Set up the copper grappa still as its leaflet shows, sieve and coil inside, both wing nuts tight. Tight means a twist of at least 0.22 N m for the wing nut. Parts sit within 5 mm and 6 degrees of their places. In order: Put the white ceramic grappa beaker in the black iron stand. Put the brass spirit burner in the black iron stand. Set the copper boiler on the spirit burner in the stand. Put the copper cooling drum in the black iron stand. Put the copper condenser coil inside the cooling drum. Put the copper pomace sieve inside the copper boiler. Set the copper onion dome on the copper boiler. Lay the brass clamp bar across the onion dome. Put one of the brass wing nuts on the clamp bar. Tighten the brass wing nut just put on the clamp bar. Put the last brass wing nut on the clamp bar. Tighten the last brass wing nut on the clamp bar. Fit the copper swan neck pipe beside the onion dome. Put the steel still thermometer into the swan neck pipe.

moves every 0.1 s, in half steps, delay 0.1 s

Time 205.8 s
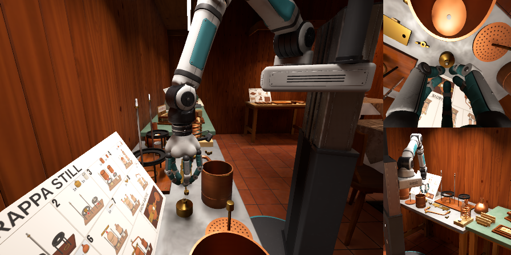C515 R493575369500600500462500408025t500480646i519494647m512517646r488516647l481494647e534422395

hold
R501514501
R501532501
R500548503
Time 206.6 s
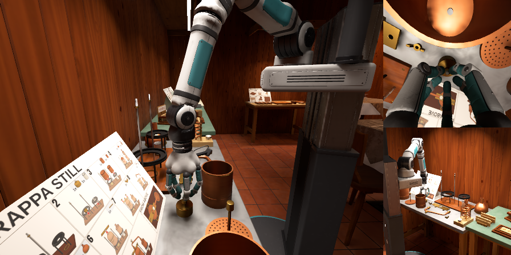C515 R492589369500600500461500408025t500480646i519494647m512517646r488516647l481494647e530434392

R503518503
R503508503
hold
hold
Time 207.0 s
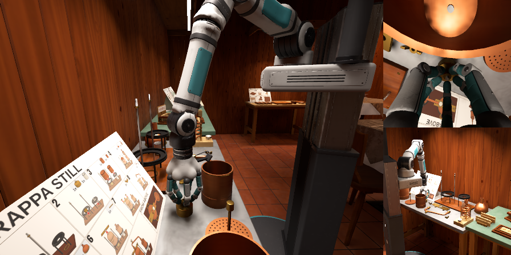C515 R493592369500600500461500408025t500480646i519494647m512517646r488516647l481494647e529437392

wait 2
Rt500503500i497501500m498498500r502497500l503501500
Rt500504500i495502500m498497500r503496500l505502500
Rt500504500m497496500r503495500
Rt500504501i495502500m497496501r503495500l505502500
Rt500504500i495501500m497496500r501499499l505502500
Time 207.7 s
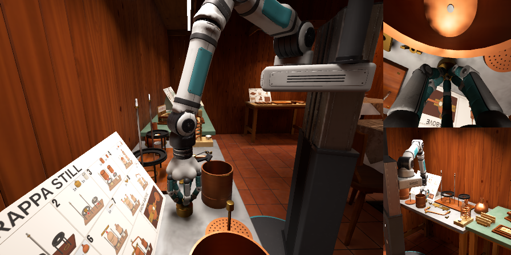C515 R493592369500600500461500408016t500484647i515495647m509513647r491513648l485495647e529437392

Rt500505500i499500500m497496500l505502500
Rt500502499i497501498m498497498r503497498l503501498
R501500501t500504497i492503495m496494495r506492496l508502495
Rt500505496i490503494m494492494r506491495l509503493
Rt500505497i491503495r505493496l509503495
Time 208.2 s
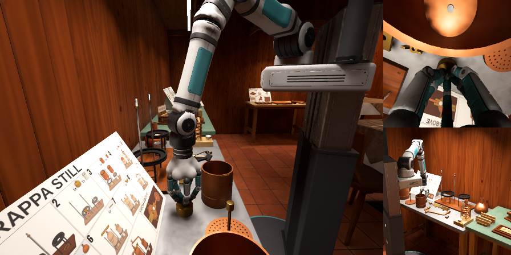C515 R492592369500600500462500408010t500487646i513496647m508511646r492511646l488496647e529437392

Rm496495497l507502496
Rt500503499m496495497r504494497l506502497
Rt500504498i492503496m495494496r505493496l508502496
Rt500505498i490503495m495493495r505492495l509503495
Rt500505497i489504494m494492494r506492494
R503498503
R503490503
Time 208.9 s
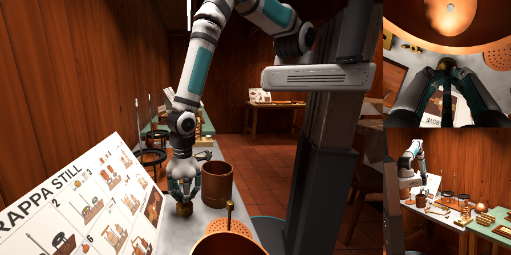C515 R492592369500600500462500408005t500490645i511496646m507509645r494508645l490497645e529436392

R502468510500502500500
R500440521500506500500
R495426544500510500500
R492430571500514500500
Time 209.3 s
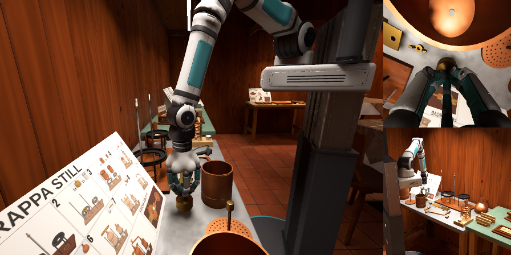C515 R492583373500600500459500409005t500490645i511497646m506509645r494508645l490496645e531426397

R487440588500518500500
R487446594500520500500
R489448595500520500500
R489450595501520501500
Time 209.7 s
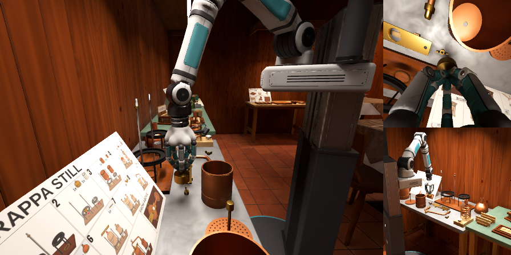C515 R489570392500600499446499416005t500490645i511497646m506509645r494508645l490496645e532415411

R484450594503522500500
R479452594501522499500
R462460587500520500500
R438472571500518500500
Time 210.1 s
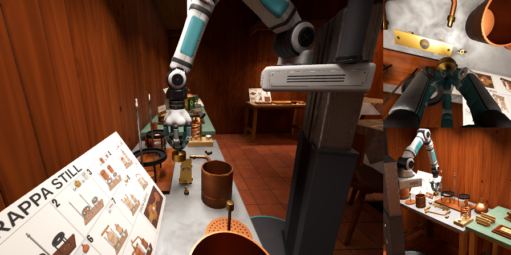C515 R484560413500600499433500425005t500490645i511497646m506509645r494508645l490496645e533408424

R416484548501516501500
R402500524503514500500
R406508509501508499500
R421508504500504500500
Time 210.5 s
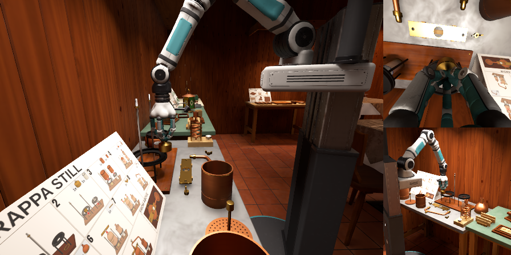C515 R465558422501600500425500434005t500490645i511497646m506509645r494508645l490496645e526417428

R443504503
R465502500500500503500
R479500500
R492500500
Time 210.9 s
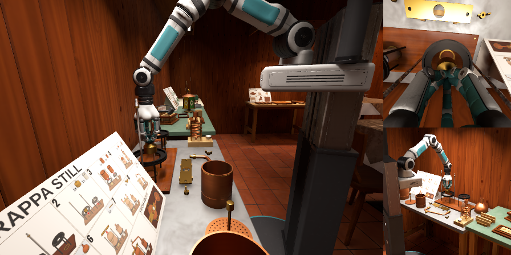C515 R453560422500600500425500434005t500490645i511497646m506509645r494508645l490496645e523423429

hold
R501498501
hold
hold
hold
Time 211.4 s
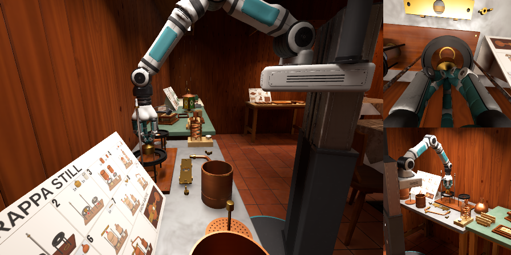C515 R452560422500600500425500434005t500490645i511497646m506509645r494508645l490496645e522423429

R504502501496500504500
R506510503493500505500
R504520504494500503500
R503532503497500503500
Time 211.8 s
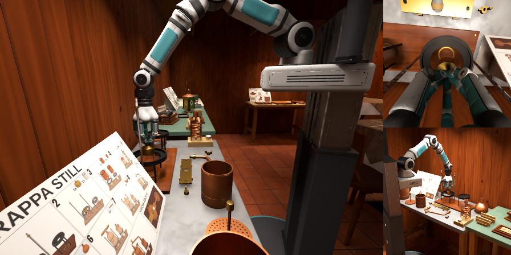C515 R452563422498600497425496434005t500490645i511497646m506509645r494508645l490496645e522424430

R503548500
R503562500
R501568501
R503566503
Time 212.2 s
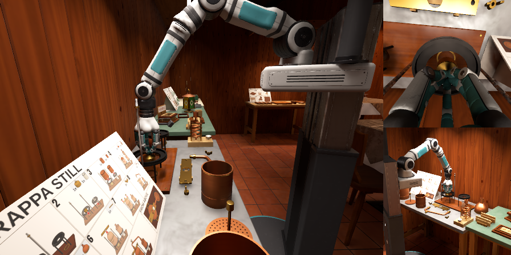C515 R452576422497600496425495434005t500490645i511497646m506509645r494508645l490496645e518434429

R503554503
R504540501
R503524500
R501510501
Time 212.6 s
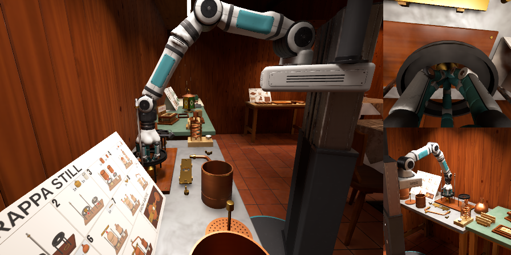C515 R452586422497600496425495434005t500490645i511497646m506509645r494508645l490496645e515442429

hold
R504502501
hold
hold
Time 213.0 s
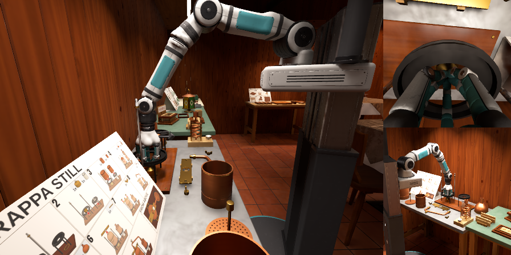C515 R452587422497600497425496434005t500490645i511497646m506509645r494508645l490496645e515443429

R504500501
Rt500502498i493502495m496495496r504495496l506503496
R504498501t500498500i499500498m500500499r500500499l500501499
Rt500495502i504499501m502503502r497504501l496499501
Rm503504502r497505502l495499502
Rt500494503i504499502m503504502
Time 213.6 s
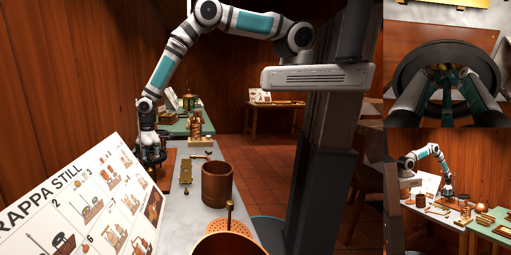C515 R452587422497600497425496434008t500488645i512496646m507510646r493510645l489496645e515442429

R506494503t500494502i503499501r498503501l497499501
R506470503t500490502i505498500m503504500r497504500l495498500
R507440501t500486501i508497500m505506500r495506500l492497500
R519408491498500509500t500488500i510497500m506508500r494508500l490497500
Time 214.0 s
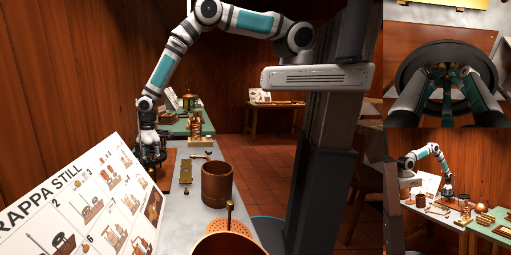C515 R452582422497600497425495434021t500480647i516495647m510514647r490514647l484495647e517437429

R537392480498500517500t500491499i511496500m507509500r493509500l489496500
R555396469497502524500t500492499i511496500m507510500r493510500l488496500
R569408460496502529500t500492500i512496500m507510500r493510500l488496500
R576412455497502527500t500490500i512496500m507510500r493510500l488496500
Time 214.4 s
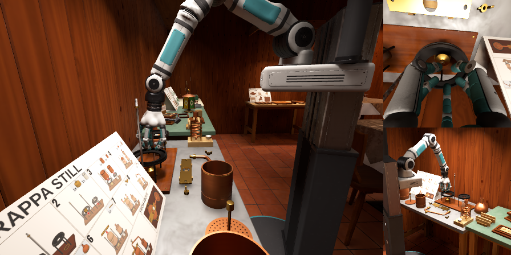C515 R461561416482598495426483435046t500468646i529490646m518524646r482524647l471490646e531411426

R580412451498502523500t500489500i512496500m507510500r493510500l489496500
R581414447496500513500t500489500i512496500m507510500r493510500l489496500
R581414447494500503500t500489500i511496500m507510500r493510500l489497500
R582414445496500496500t500489500i511497500m507510500r493510500l488497500
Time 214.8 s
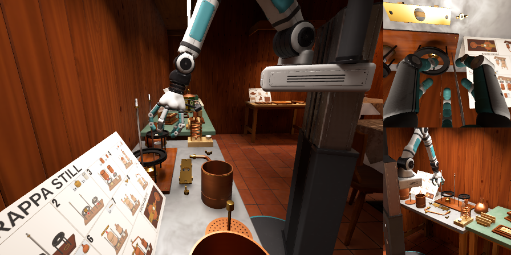C515 R478541405468594492429470436074t500454647i543486647m526536647r474536647l458486647e551392422

R582416442497500494500t500489500i511497500m507510500r493510500l488497500
R582418440497500494500t500489500i512497500m507510500r493510500l488496500
R582418440497502494500t500489500i512496500m507510500r493510500l489496500
R581418438497502494500t500489500i512496500m507510500r493510500l489496500
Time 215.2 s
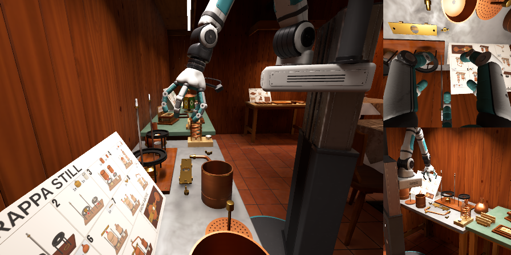C515 R496523392470595490428471437102t500441647i556482647m534548647r466547647l444482647e574380423

R581420435497500494500t500489500i511496500m507510500r493510500l489496500
R580424430495500493500t500488500i511496500m507509500r493509500l488496500
R577426424494500495500t500488500i511496500m507509500r493509500l489496500
R573430417494500495500t500488500i511496500m507509500r493509500l489496500
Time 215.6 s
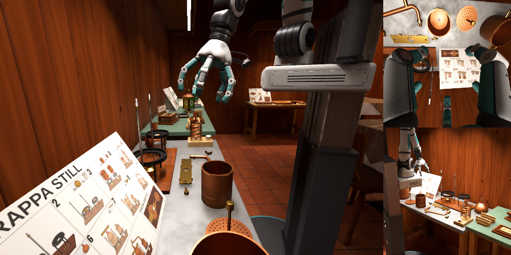C515 R513506377472595488426471439130t500426647i569477647m543559647r457559647l430477647e593376429

R570438412494500495500t500490500i511497500m507509500r493509500l489497500
R559452400493500496500t500492500i509497500m506508500r494508500l490497500
R550466389491500498500t500493500
R531488380491500498500t500497500
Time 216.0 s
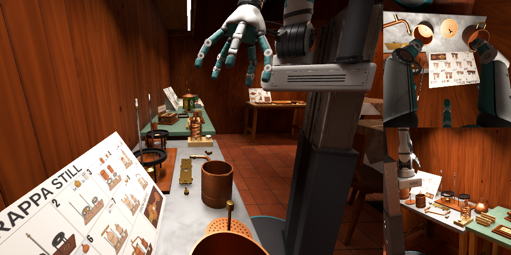C515 R528494356473595484426469441158t500413647i583473647m551570647r449570647l417473647e597375430

R514510375493500499500i501500500
R496534377493500499500
R482552383493500502500
R474568395493500505500
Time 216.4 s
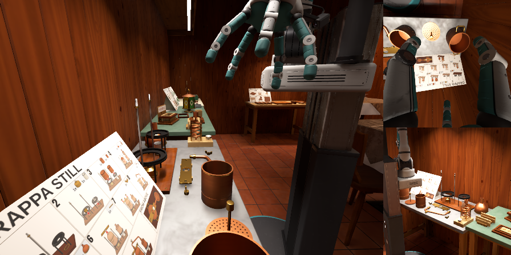C515 R530498329473594480425466443158t500411647i584473647m552571647r448571647l415472647e587380411

R472582406494500503500
R468594419493500502500
R469604431
R471614443500502500500
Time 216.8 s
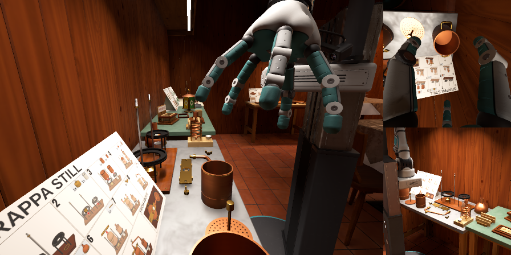C515 R523517309471593476426463444158t500411647i585473647m552571647r448571647l415473647e576393389

R472620456510502498500
R476624467518502492500
R479626478524504489500
R485604489519504491500
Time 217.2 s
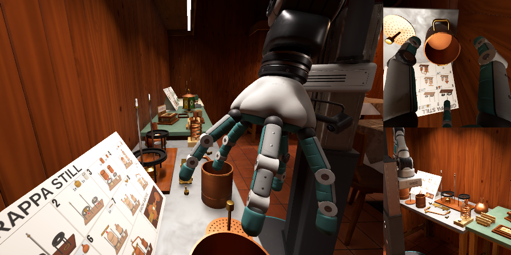C515 R518543300475596486423472443158t500411647i585473647m552571647r448571647l415473647e567414371

R493570496511502494500
R497536500506500497500
R500516503
hold
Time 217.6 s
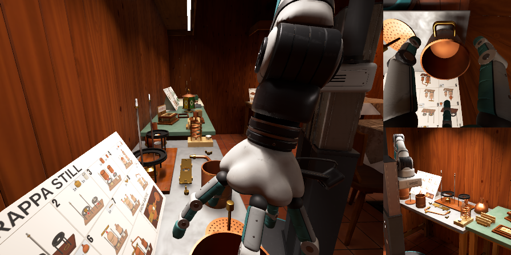C515 R516557298479598495421480442158t500411647i585473647m552571647r448571647l415473647e564424366

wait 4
R500498503
R499498504
hold
hold
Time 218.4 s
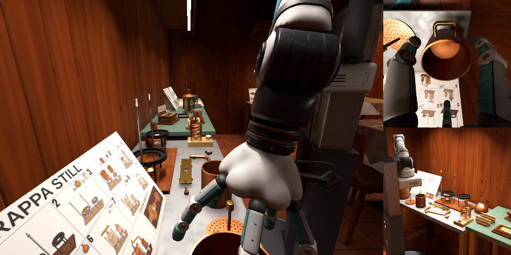C515 R516557299479598495421480441158t500411647i585473647m552571647r448571647l415473647e564424366

hold
R499514501
R497532500
R496546502
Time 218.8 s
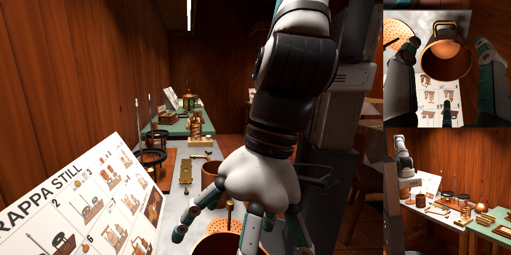C515 R516561299479598495421480441158t500411647i585473647m552571647r448571647l415473647e563427365

R496552502
R499548501
R500538503
R500526503
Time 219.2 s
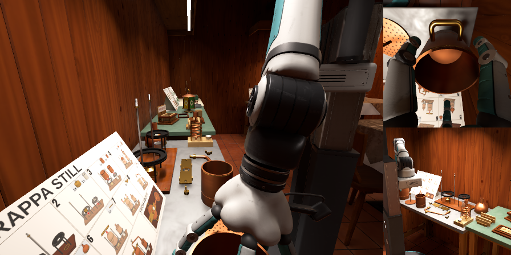C515 R515572299479598495421480442158t500411647i585473647m552571647r448571647l415473647e561434362

R500518503
R501508501
hold
hold
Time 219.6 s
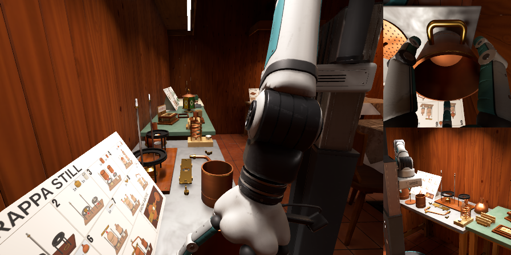C515 R515574299479598495421480441158t500411647i585473647m552571647r448571647l415473647e561436362

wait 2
Rt500503500i497501500m498498500r502498500l502501500
Rt500507500i494502500m496495500r504495500l506502500
Rt500509500i491503500m495493500r505493500l509503500
Rt500510499i490503499m494492499r506492499l510503499
Rt500508499i490503499m494492499r506492499l510503499
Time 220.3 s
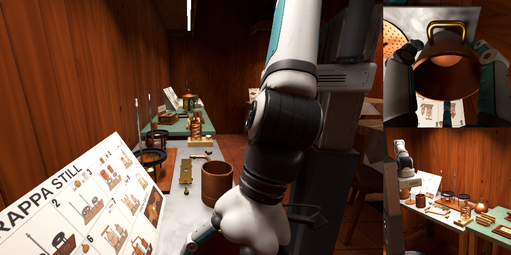C515 R515574299479598495421480441143t500421647i575476647m547564647r453565647l425476647e561436362

Rt500505500i494502500m501501500r498502500l509503500
Rt500501502i491503502m495493502r506493502l507502502
Rt500514503i473508502m483476502r518476502l525508502
Rt500527502i456513498m472461498r529460498l542513498
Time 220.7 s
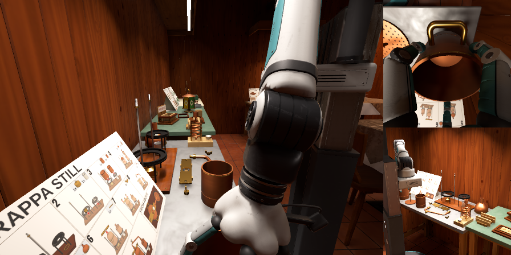C515 R515574299479598495421480441140t500422647i573476646m546563647r454563647l428476647e561436362

Rt500531501i452516496m470459496r531459496l547515496
Rm470461496l546516496
Rr530461496
hold
hold
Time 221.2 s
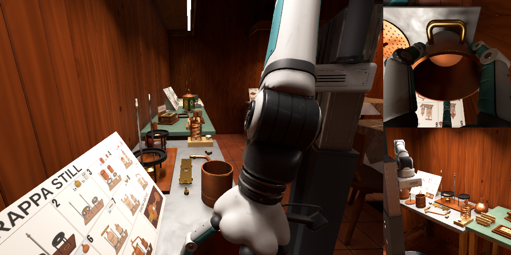C515 R515574299480598495421481441138t500423648i572476647m546561647r454562647l429476647e561437362

R500474503
R500446506
R494412516i452516495m469463495r530462496
R490394534497500500500
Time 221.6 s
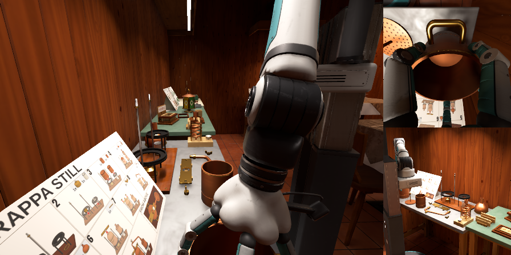C515 R515565301479598495421480441137t500423648i572476647m546561647r454562647l429476647e562428365

R486398554
R481414572499500499500
R477430582
R473440589501500499500
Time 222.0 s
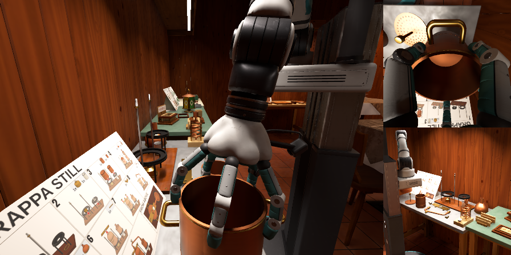C515 R510547315480598493421480441137t500423648i572476647m546561647r454562647l429476647e562410377

R473450595
R472456596501500499500
R472462599
R473466600500500497500
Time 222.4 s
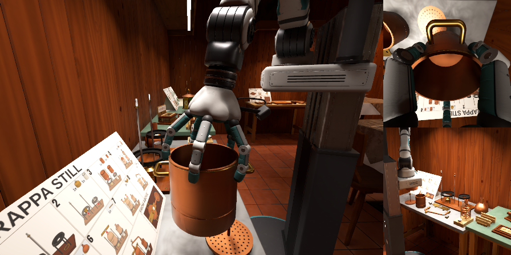C515 R504538336481598494421481441137t500423648i572476647m546561647r454562647l429476647e560399390

R473470600
R472474602
R472478602i452515495m468463496r531462496l546517495
R472482602
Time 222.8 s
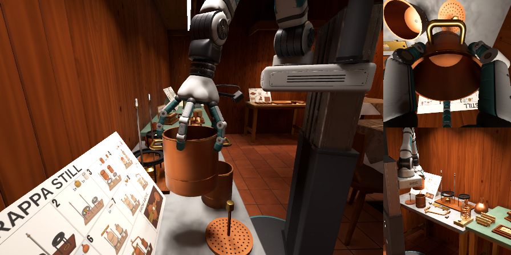C515 R497534359482598493421482441137t500423648i572476647m546561647r454562647l429476647e559393403

R474488603
R474492603
R474496603
R472500602
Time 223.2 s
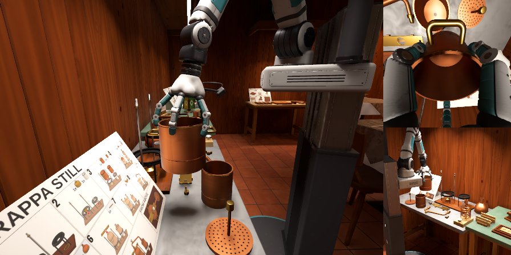C515 R491533381482598493421482441137t500423648i572476647m546561647r454562647l429476647e557390414

R472504602500500503500
R472506602
R469508602503500503500
R466510599
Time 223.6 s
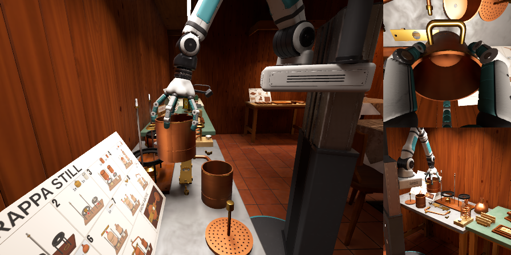C515 R483536404481598493422481441137t500423648i572476647m546561647r454562647l429476647e552391423

R458510594t500530500m467464495r532463496
R447510585503502503500
R428510556
R410508524
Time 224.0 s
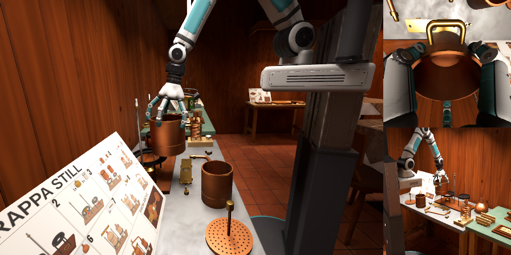C515 R471540421480598495422481441137t500423648i572476647m546561647r454562647l429476647e543397430

R414502505
R432500500
R456496501
R473494503
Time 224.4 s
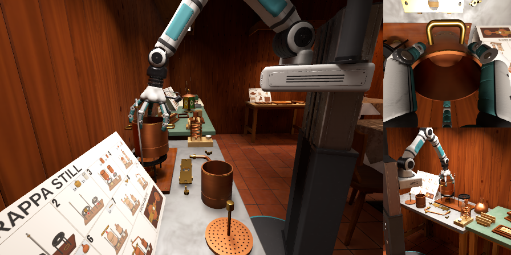C515 R455542422480598495422481441137t500423648i572476647m546561647r454562647l429476647e535404431

R487492502
R497494500
R500492500
hold
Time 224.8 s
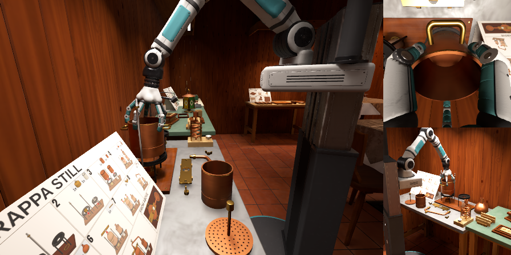C515 R452542422480598495422481441137t500423648i572476647m546561647r454562647l429476647e534406431

hold
Rm466464495
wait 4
R506492500
hold
hold
hold
